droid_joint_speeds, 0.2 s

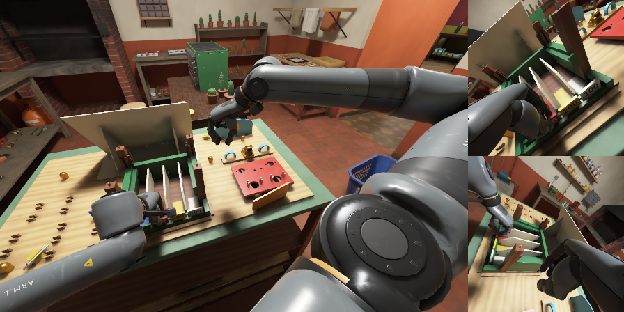R joints 90 118 -81 132 111 -49 -4, 485 -314 244, 4 -1 -100, 82 58 3, 13, tips 17 32 123, 25 62 125, 6 62 125, -13 41 66. L joints 70 43 -83 122 36 -71 80, 488 -65 64, -1 0 -100, -91 41 1, 1, tips 17 -37 124, 24 -55 124, 6 -54 125, -13 -42 56. Torso joints 627. Base. Head -39 40. Camera 116 -54 552, 60 -49 -64, -64 -77 0

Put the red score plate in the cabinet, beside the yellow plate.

[0.00, 0.00, 0.00, 0.00, 0.00, 0.00, 0.00, 0.85, 0.000, 0.000, 0.000, 0.000, 0.000, 0.000, 0.000, 0.000, 0.000, 0.000, 0.000, 0.000, 0.00, 0.00, 0.00, 0.00, 0.00, 0.00, 0.00, 1.00, -0.011, 0.045, 0.014, 0.000, -0.013, 0.004, 0.000, -0.024, 0.013, 0.000, 0.000, 0.000, 0.000, 0.000, 0.000, 0.00, 0.00, 0.00]
